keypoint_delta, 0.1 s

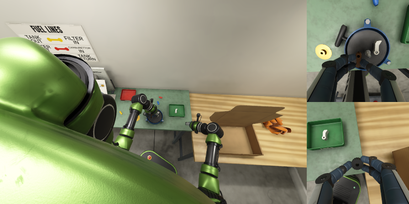R 292 880 296, 9 88 46, 99 -4 -11, 18, tips 0 -21 145, 12 15 146, -12 14 146. L -17 878 356, 0 100 1, 98 0 -18, 8, tips 0 13 144, 12 -12 146, -12 -12 146. Base. Head 33 61. Camera 954, 0 88 48, 100 0 0

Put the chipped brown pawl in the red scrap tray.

R500500500515499498485500502t500511497i500490496m500492497 L468476508502497535519496540t500490496i500508496m500510496 B500500500
